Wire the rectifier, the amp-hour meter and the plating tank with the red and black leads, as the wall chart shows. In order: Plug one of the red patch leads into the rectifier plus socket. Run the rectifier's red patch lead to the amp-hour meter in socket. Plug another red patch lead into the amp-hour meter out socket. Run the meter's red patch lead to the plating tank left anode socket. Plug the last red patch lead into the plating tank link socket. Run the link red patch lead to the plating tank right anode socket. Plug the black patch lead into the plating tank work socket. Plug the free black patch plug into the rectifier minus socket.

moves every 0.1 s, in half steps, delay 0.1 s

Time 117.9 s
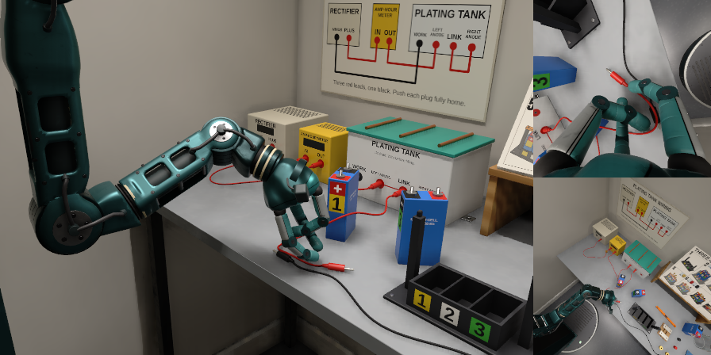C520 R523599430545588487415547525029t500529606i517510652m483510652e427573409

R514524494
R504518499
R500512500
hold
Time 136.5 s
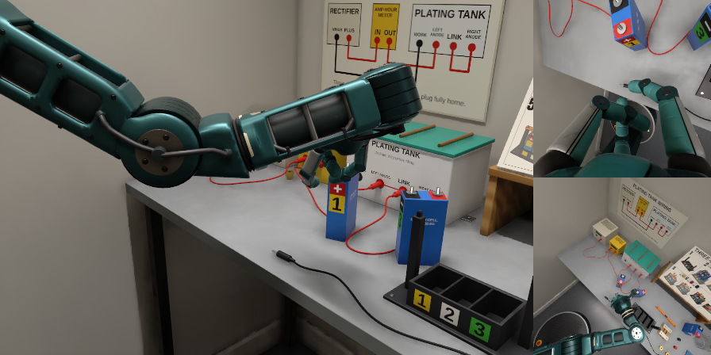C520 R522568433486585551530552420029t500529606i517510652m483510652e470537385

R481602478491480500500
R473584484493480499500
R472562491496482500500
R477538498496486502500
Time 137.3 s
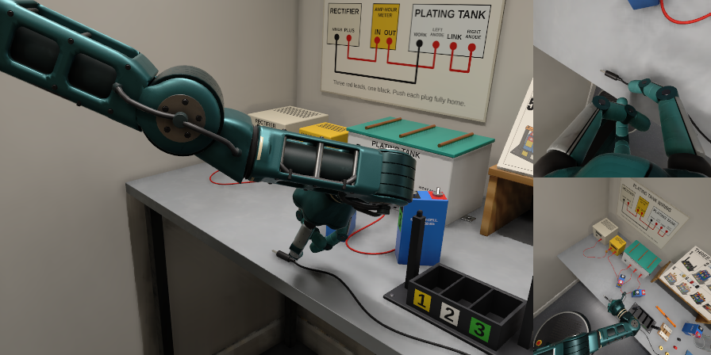C520 R514594429476588540546547425029t500529606i517510652m483510652e475528386

hold
R487514515504492494500
R473528528507484488500
R470534530506488490500
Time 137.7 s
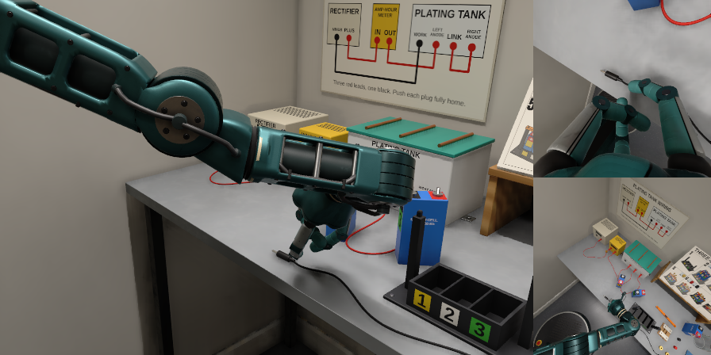C520 R514595430476588541548547426029t500529606i517510652m483510652e474530387

R480528523
R491526513
R498520505
R500510500
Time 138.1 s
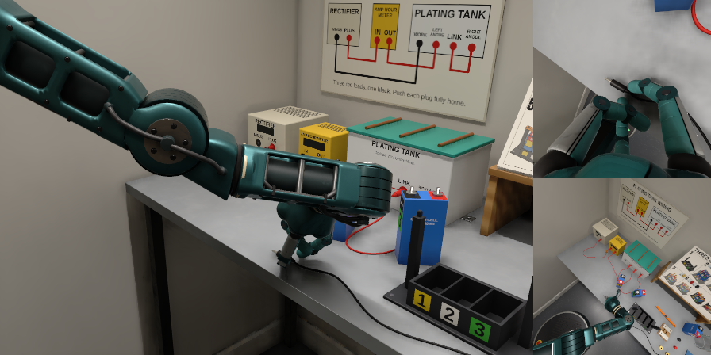C520 R509602435478588542554547430029t500529606i517510652m483510652e471535390

hold
Rm498501501
R500504500m497502502
Rm496502503
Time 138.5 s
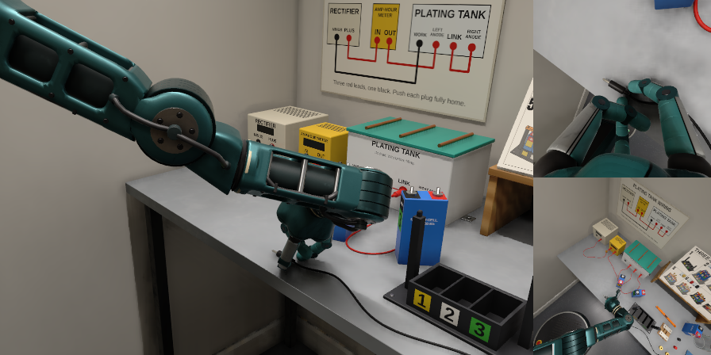C520 R509603435478588542554547430028t500529606i517510652m484509651e472532390

Rm494503504
Ri491495500m497502503
Ri482490490m504498501
Ri481489489m519489488
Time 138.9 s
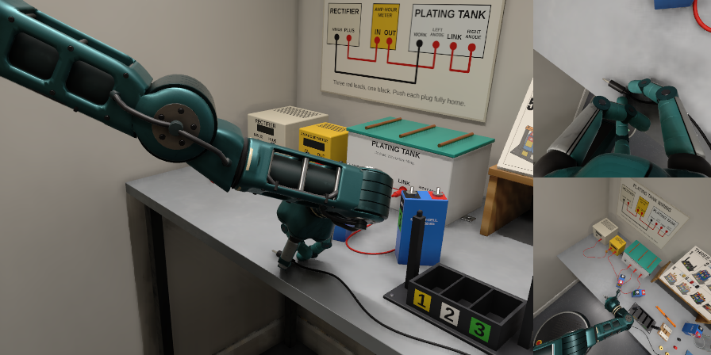C520 R509602434478588542554547430027t500529606i516509653m485509652e473531390

Ri485492489
Ri487493491m516491489
Ri491495494m512493492
Ri492496495
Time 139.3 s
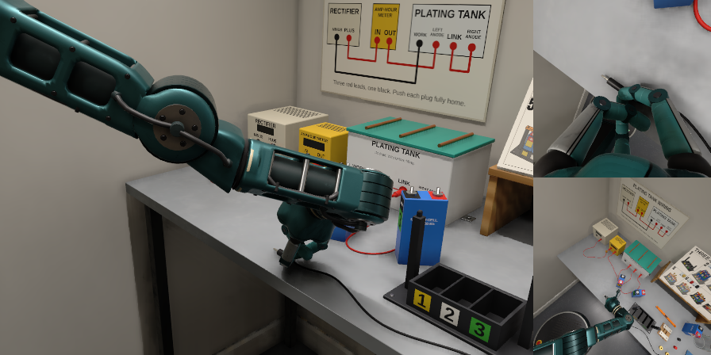C520 R509603435478588542554547430010t500529606i502501645m492505648e473532390

Rt500500498i493496495
Rt500500499
hold
Rt500500501
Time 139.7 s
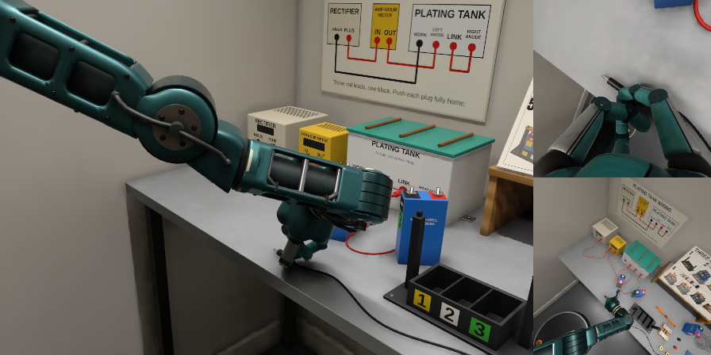C520 R509603435478588542554547430011t500529605i502501645m492505649e473532390

Rt500500501
hold
Rt500500501i508505507m499501501
Ri515509507m493504503
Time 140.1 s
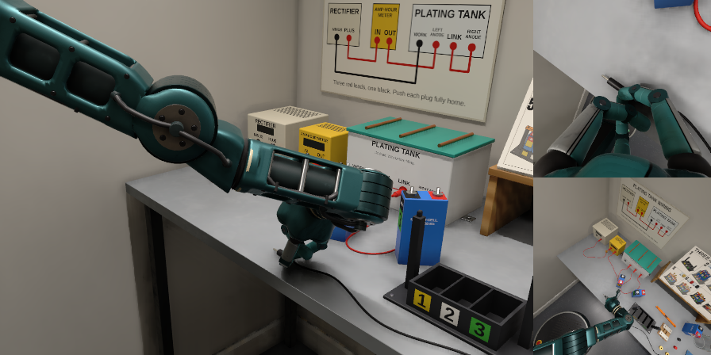C520 R509603435478588542554547430011t500529606i502501645m492505649e473532390

Rm492504503
Rt500500499i517510507
Rt500500498i518510505m496502501
Ri519511505m494503502
